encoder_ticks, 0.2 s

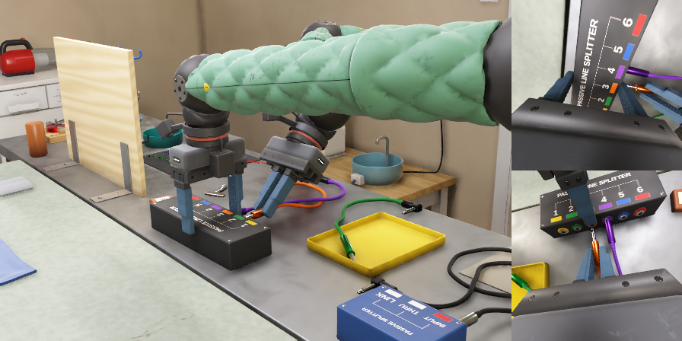R joints 100 15 -94 112 58 -59 63, 681 267 894, 48 52 -71, 73 -68 0, 11. L joints 127 54 -124 105 109 -81 1, 754 345 907, 0 0 -100, -68 -73 0, 80. Torso joints 449. Camera 547 1260 1286, 14 -94 -31, -99 -13 -4
3183,2214,977,3325,2714,1379,2764,11,3487,2657,632,3244,3286,1126,2060,80,449

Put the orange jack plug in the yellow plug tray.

3190,2218,980,3326,2751,1409,2701,0,3488,2656,632,3245,3284,1126,2061,70,449
